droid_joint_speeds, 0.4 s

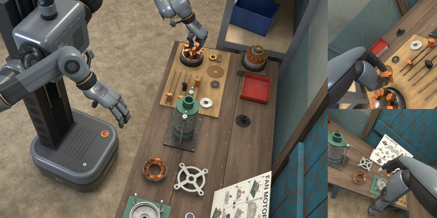R joints 39 102 0 128 97 -85 48, 479 -288 1184, 0 0 -100, 100 0 0, 96, tips 17 -13 122, 29 106 123, 6 107 125, -18 107 121. L joints 116 101 -125 124 71 -43 53, 569 338 980, -1 0 -100, -100 0 1, 1, tips 17 -33 123, 24 -56 125, 6 -45 63, -14 -43 56. Torso joints 591. Base. Camera 877 -877 2143, -20 56 -80, 91 41 5

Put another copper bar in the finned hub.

[0.02, -0.01, -0.02, 0.00, -0.01, 0.00, 0.00, 0.00, 0.000, 0.000, 0.000, 0.000, 0.000, 0.000, 0.000, 0.000, 0.000, 0.000, 0.000, 0.000, -0.02, -0.02, 0.00, -0.04, 0.02, 0.03, -0.03, 0.99, 0.000, 0.000, 0.000, 0.000, 0.000, 0.000, 0.000, 0.000, 0.000, 0.000, 0.000, 0.000, 0.000, 0.000, 0.000, 0.000]
